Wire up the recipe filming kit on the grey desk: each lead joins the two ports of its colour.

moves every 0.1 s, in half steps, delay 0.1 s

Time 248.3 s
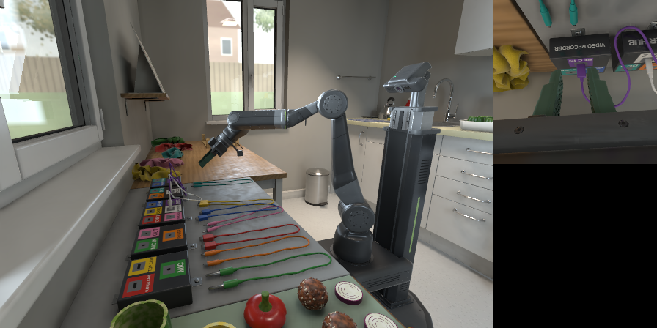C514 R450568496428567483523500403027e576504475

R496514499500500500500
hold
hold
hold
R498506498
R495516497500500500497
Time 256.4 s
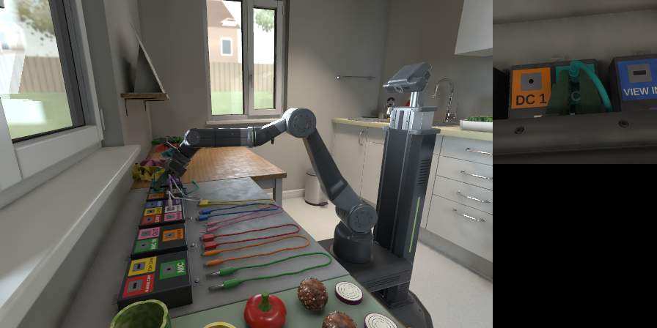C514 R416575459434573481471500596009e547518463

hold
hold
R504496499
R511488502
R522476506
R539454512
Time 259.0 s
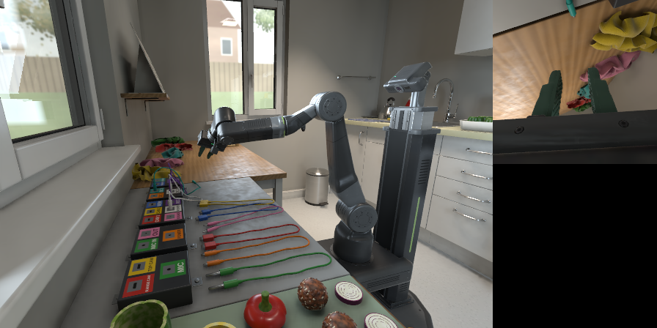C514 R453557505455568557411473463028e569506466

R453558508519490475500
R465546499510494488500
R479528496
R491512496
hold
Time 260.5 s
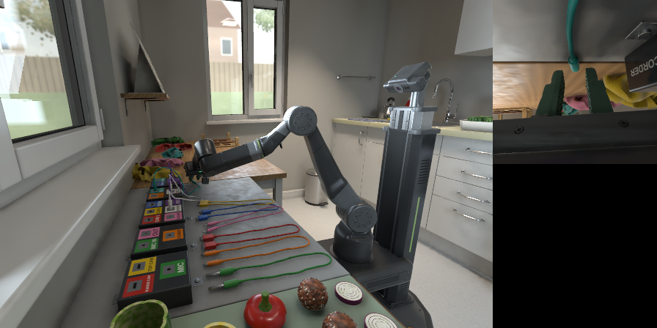C514 R440586510462567564414500449023e548517466

hold
R502502500498498500477
hold
R502500500500500500500
hold
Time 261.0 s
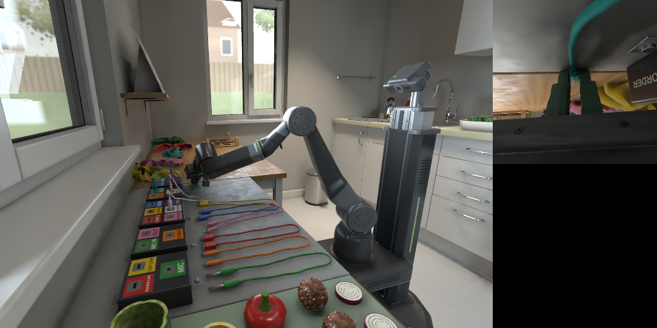C514 R440587510462567563414500448010e548517466

hold
hold
R506488501
R513472501
R524448505495504507500
R532432505487508517500
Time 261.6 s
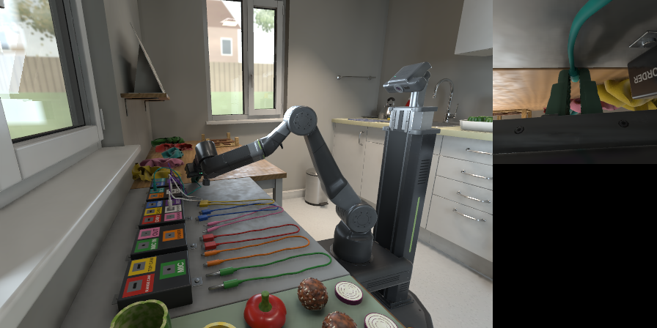C514 R442583510462567563414499449010e552514466

R533424503474514532500
R529422500463520545500
R517426494453526549500
R505430487447528548500
R489438480442528543500
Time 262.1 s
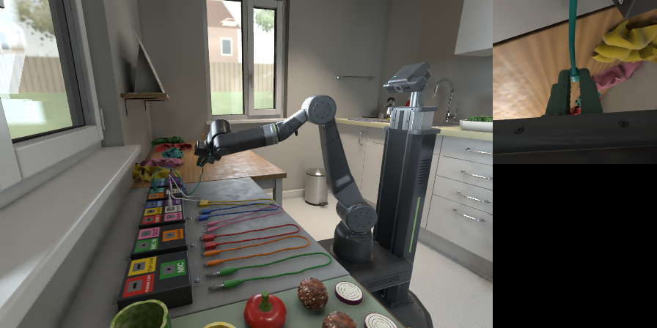C514 R448564510447569549415455472010e569506469

R477444478439528540500
R461452474438528534500
R450458470437528528500
R440468468435528522500
R434476467436528518500
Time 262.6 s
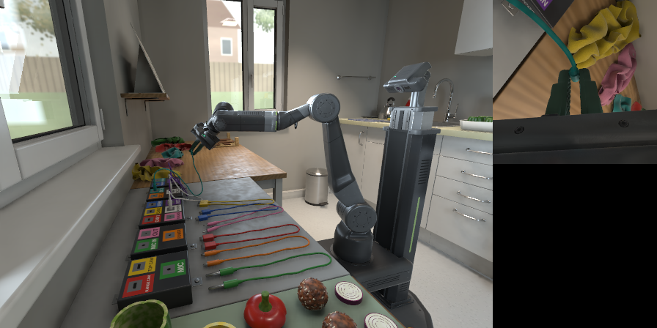C514 R438550503434571524435430529010e565508470

R429484466436528514500
R427492467436528508500
R428504469435528502500
R432518470434528498500
R439534474436530496500
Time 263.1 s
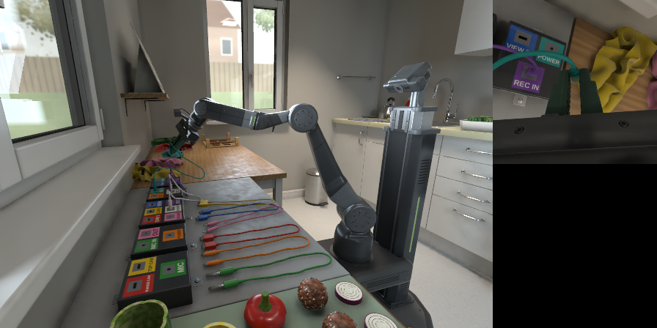C514 R418549494433574498455461580010e545519473

R446552477441528490500
R462566484457520491500
R476570491474512493500
R491554496
R497536497498502498500
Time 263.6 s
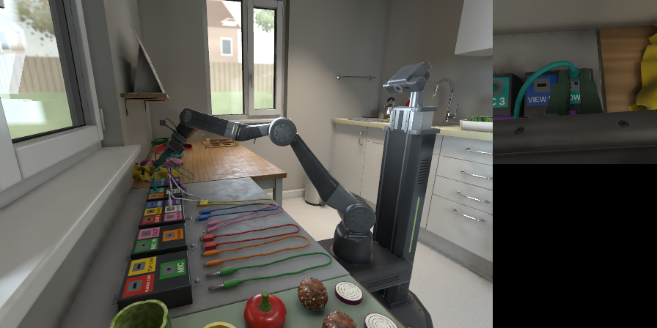C514 R407565490436574481471500596010e534528476

R502516498
R504504499500500500500
hold
hold
hold
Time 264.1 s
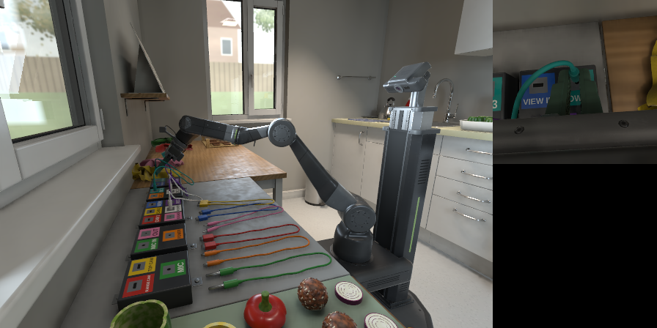C514 R407569490436574480471500596010e534528476

hold
hold
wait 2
R502500500
R502506500
R502510500
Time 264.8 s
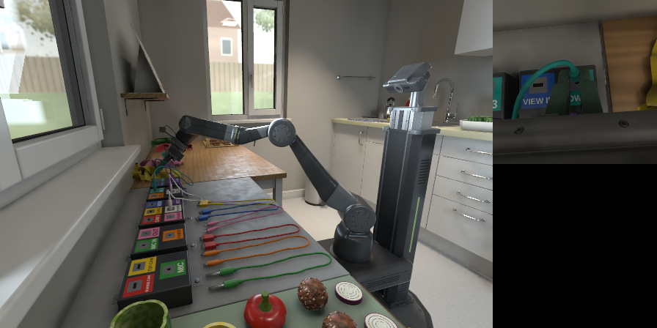C514 R407569490436574480471500596010e534528476

R502508500500500502500
R502508500
R502508500
R502508498
R502508498
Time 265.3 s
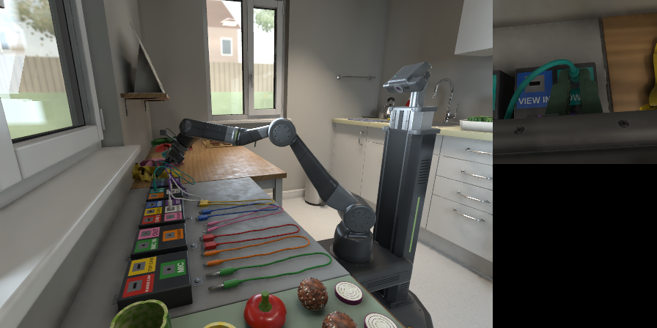C514 R407572490436574481471500596010e535528476

R502508498
R502510500
R502512500
R502516500
R502518500
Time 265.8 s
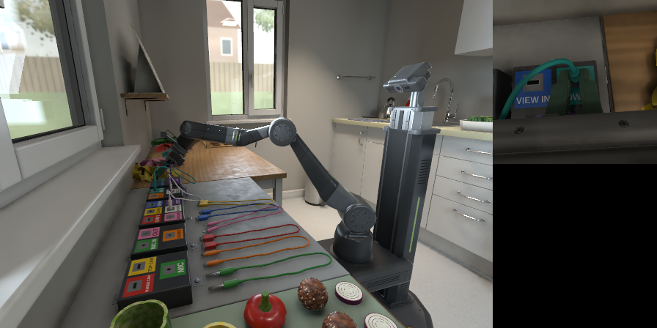C514 R407574490435573480471500596010e535527476

R502520498
R502522498
R502524498
R502518500
R502520500
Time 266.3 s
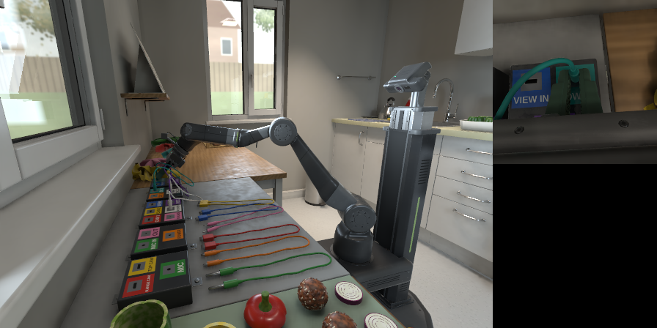C514 R407575490434573481471500596010e535527476

R502522500
hold
hold
R502510498502500498500
R502500498500500500511
R502498500
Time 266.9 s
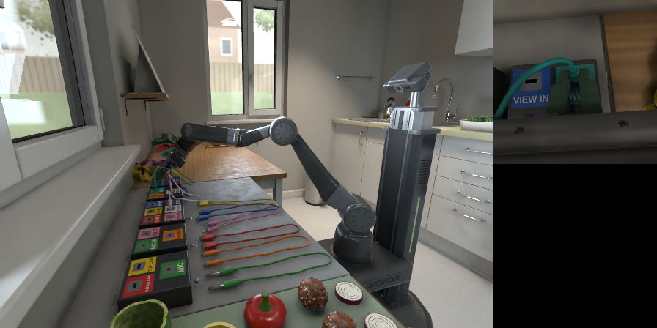C514 R407575490433572480471499596010e536527476

hold
hold
hold
hold
R504496499
R510488500
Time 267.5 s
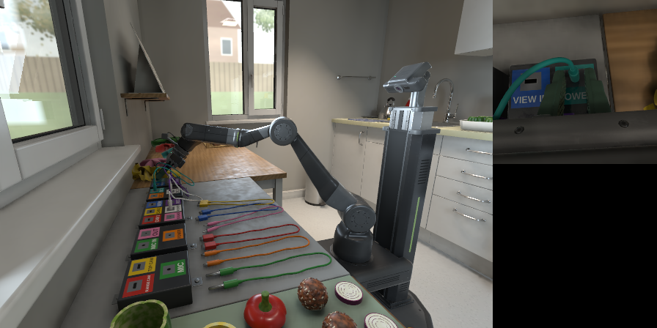C514 R407575490434572480471500596021e536526476

R521474504
R541452509
R561434515
R584418519498502500500
R602416517494506499500
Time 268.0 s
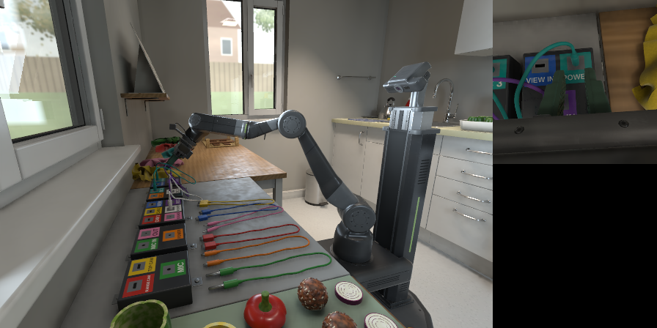C514 R420562494433572480472500596021e548517477

R605428510480520494500
R598446499463534488500
R586464489452542486500
R580472481450546484500
R574478472447548481500
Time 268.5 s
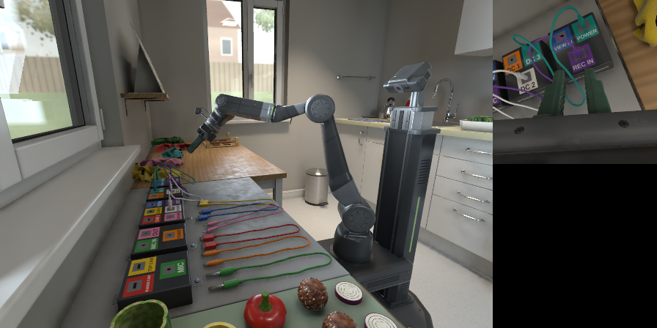C514 R443549494433571477499530596021e568507476

R570482462447548481500
R565490449447548481500
R558494438449546481500
R552498427449544481500
R548504418451544480503
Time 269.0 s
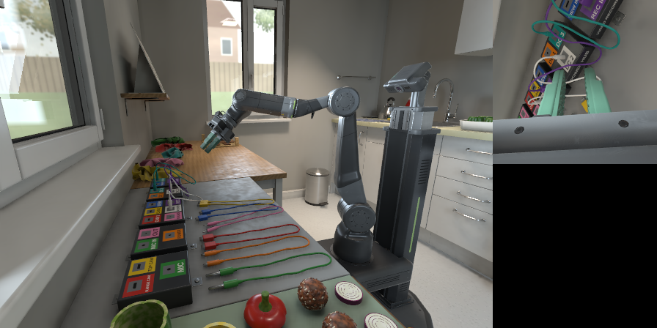C514 R461546479434570471548568556021e590500470

R544508413452542478500
R539510408455540479500
R534512404455540479500
R532514403455540479504
R530516401456538479500
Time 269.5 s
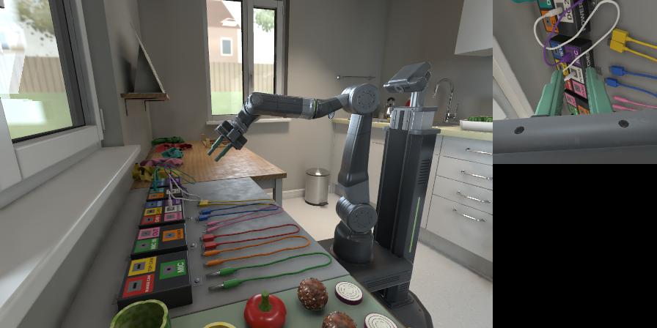C514 R471548456436569467572569507025e600499468

R527518400456538477500
R523518401456540477500
R520520404456540477500
R516522404454540475500
R510526406453540473503
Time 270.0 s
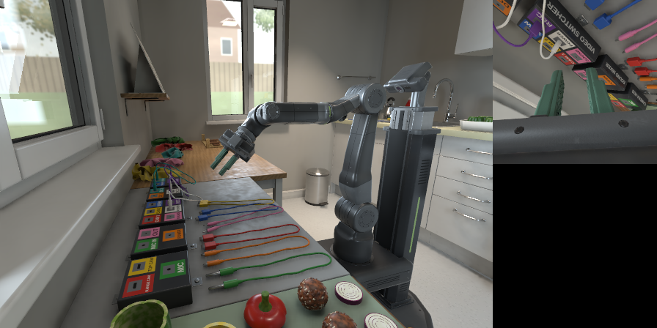C514 R477554427438568462576541450025e604499467

R505532409455540473500
R502540416455538473500
R499550431462532478500
R497554449474524485500
R498548470486512493500
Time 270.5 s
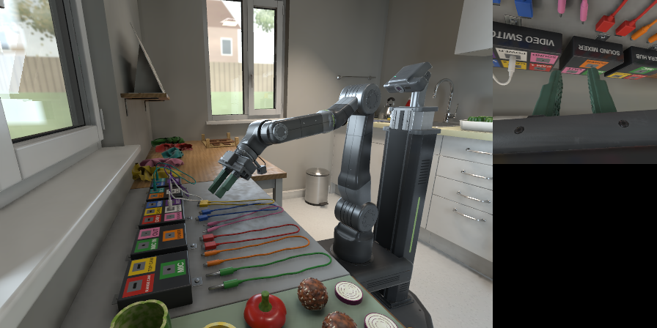C514 R478565408440567457561504421028e598500463

R499534488495504497500
R502516498
hold
hold
R500500502
hold
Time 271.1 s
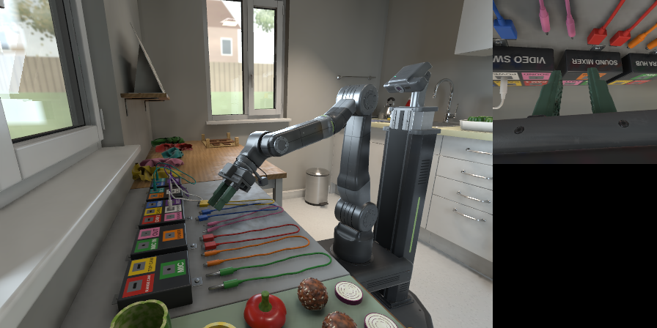C514 R478571405440567457558500419028e595500461

R500506498
R497514497500498500495
R493532497
R491546498
R495552497
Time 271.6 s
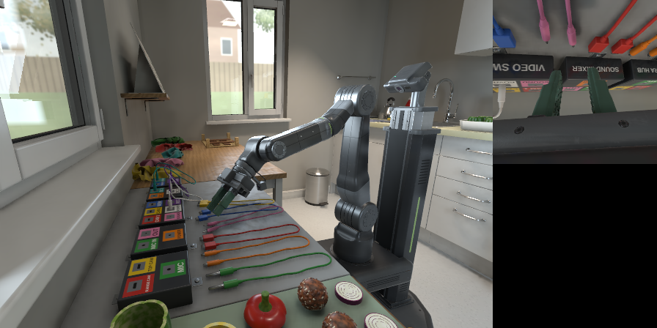C514 R476576404440567456559500419028e593500460

R497548497
R500538498
R500522500
hold
R500502502500502500477
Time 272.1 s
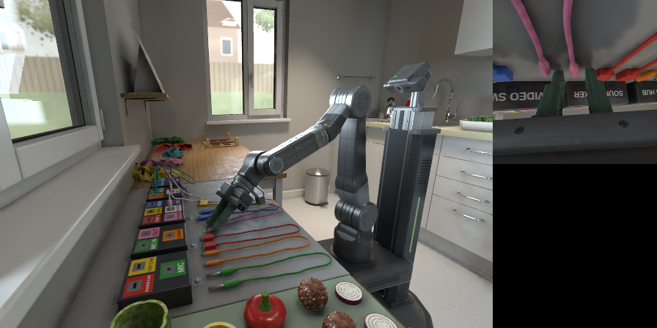C514 R476586404440567456559500419023e587502457

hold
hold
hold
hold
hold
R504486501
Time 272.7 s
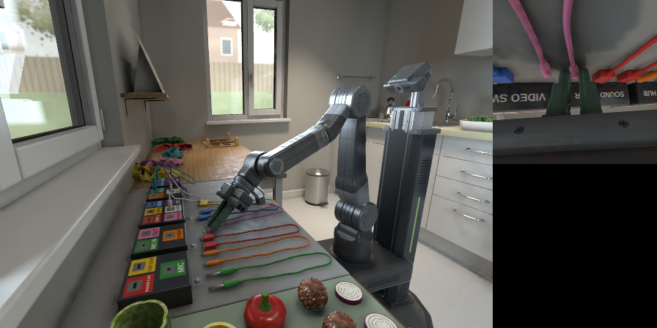C514 R476586404440567457558500419009e587502456

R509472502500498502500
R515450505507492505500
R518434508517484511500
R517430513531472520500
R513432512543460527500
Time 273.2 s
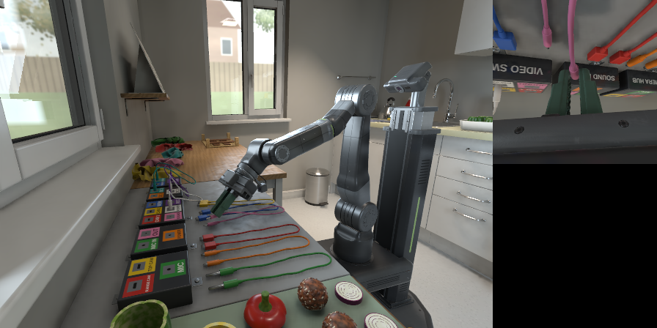C514 R479573405439568458567515428010e595500461

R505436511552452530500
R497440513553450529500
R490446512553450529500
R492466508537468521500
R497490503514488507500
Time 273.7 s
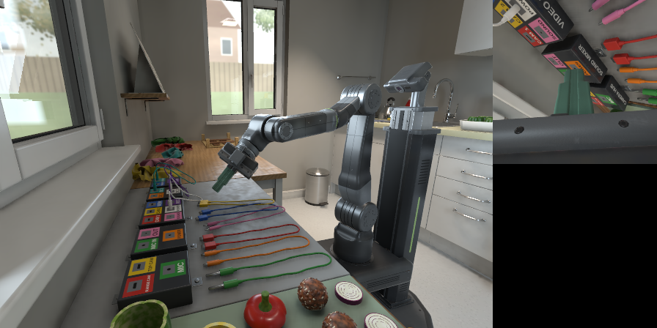C514 R478558408438570464578557476000e599499463

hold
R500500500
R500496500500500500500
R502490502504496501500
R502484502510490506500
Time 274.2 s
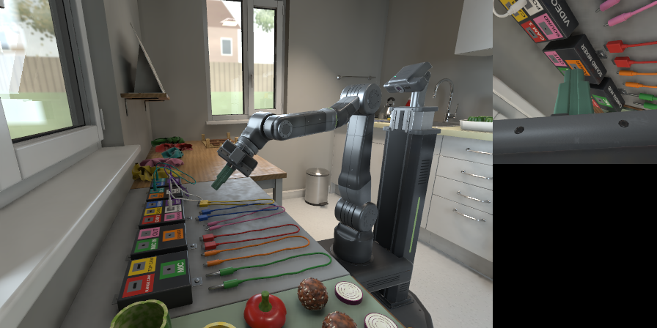C514 R478558408438570464579558479000e599499463

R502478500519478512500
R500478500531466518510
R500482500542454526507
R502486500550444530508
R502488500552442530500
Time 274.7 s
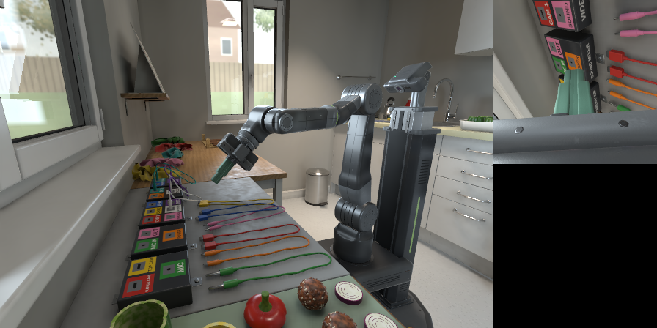C514 R478553408438569464565572526010e600499464

R500492500554442531500
R500496500554442531507
R502498500554440531509
R502498500554440531500
R502498500554442531503
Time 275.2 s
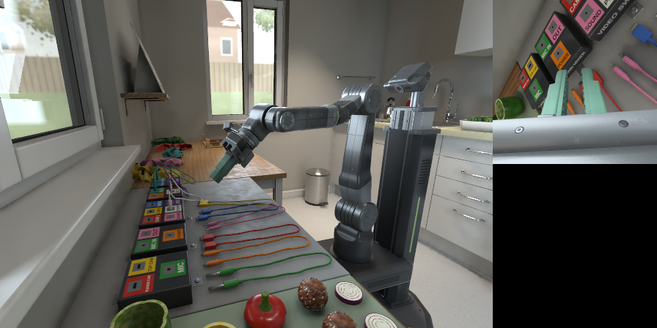C514 R478552408437569464513555582015e600499464

R502500500554442531500
R502502500556442531503
R500504500556442531500
R500504500553442529503
R502504502553442529500
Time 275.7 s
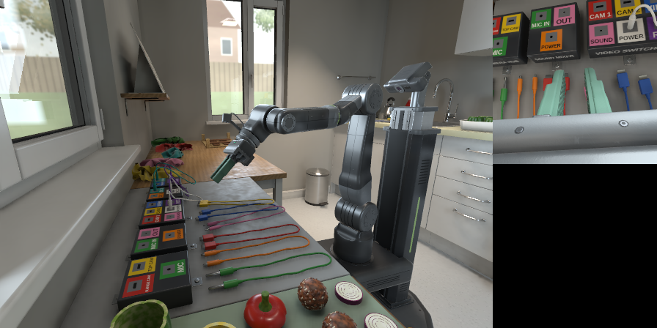C514 R478553408436569465455504589024e600499464

R502504502556442531500
R502504500556442531500
R500506500556442531504
R500508500554442531500
R502508500553442529500
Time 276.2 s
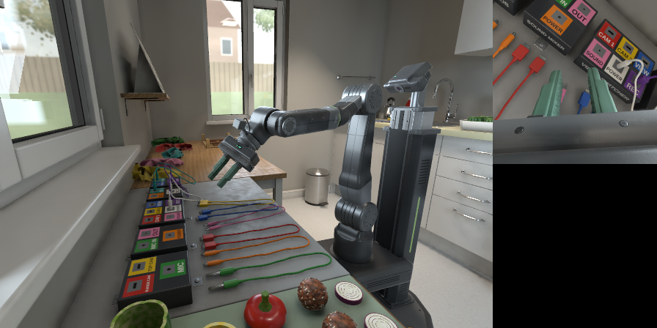C514 R479554408435568465424449541028e600499464

R502508500555442529500
R502508500556442531500
R500510500556442531500
R500510500556442531500
R502512500555444529500
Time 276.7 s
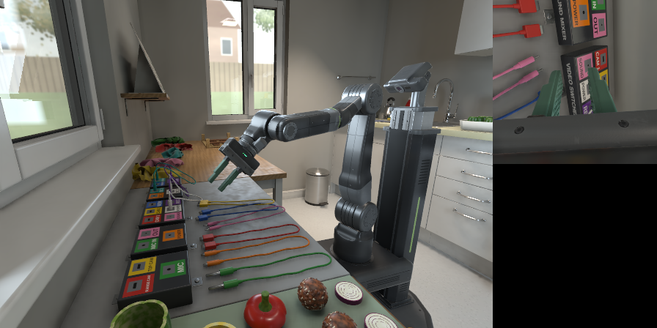C514 R479557407435568465440426468028e600499464

R502512502555444529500
R500514502556442531500
R500514500556442531500
R502516500555444529500
R502518500555444529500
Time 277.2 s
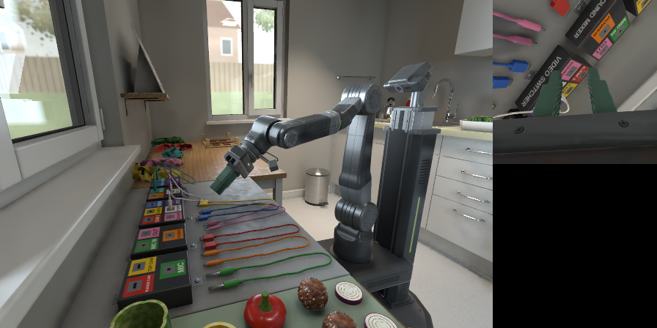C514 R479561407434567466492449414028e600499463

R502522500555444529500
R502526500553446527500
R500528500546454523500
R500528500537464519500
R502526502523478511500
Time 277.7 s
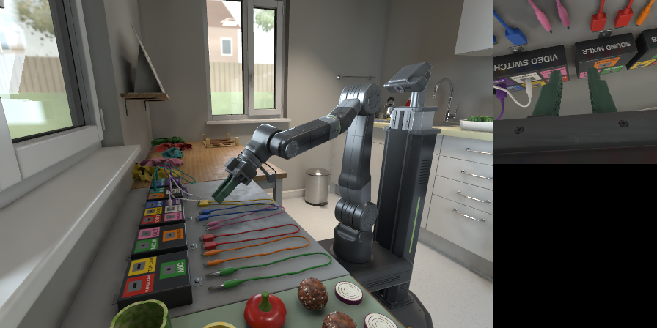C514 R479567407434567467538491408028e598500462

R502520502510488506500
hold
hold
R500500500500500500497
R498506498
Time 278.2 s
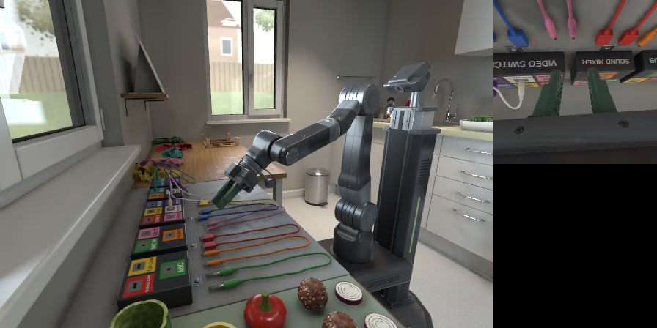C514 R479571407434567466545500411028e597500461

R498514498
R495528497500502500490
R493542497
R493548497
R498546498
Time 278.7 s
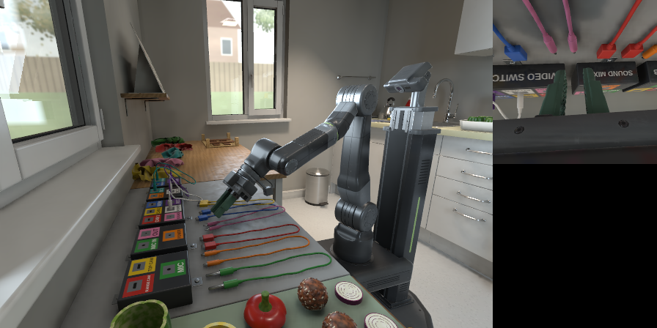C514 R478578406434567467545500411018e594500459

R500536500
R500522500
hold
R500502500500500500482
R502498502
